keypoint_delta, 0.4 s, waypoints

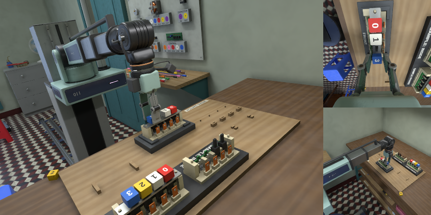R -68 254 558, 0 100 0, 63 0 -78, 32. Base. Camera 352, -6 38 92, 99 15 0

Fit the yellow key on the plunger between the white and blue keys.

R470470490495500506505500494 B500500500
